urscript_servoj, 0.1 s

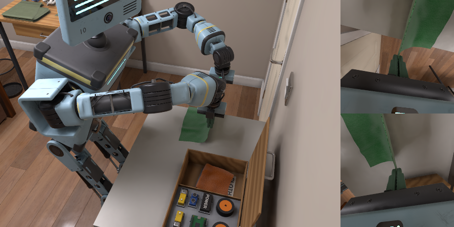R joints 127 -9 -123 66 119 -65 -25, 519 73 133, 0 0 -100, 100 0 0, 2. L joints 117 51 -105 97 87 -81 -43, 520 313 130, 1 9 -100, -100 0 -1, 2. Torso joints 439. Base. Camera 642 -878 1096, -22 69 -69, 96 29 -2
servoj([2.2131, -0.1601, -2.1463, 1.1534, 2.0817, -1.1380, -0.4444]) # right
rq_move(251) # right
servoj([2.0445, 0.8823, -1.8401, 1.6943, 1.5213, -1.4084, -0.7507]) # left
rq_move(251) # left
set_torso([0.439])
set_base([0.000, 0.000, 0.0000])

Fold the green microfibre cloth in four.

servoj([2.2000, -0.1684, -2.1263, 1.1341, 2.0587, -1.1511, -0.4443]) # right
rq_move(255) # right
servoj([2.0443, 0.8842, -1.8367, 1.6761, 1.5319, -1.4148, -0.7728]) # left
rq_move(254) # left
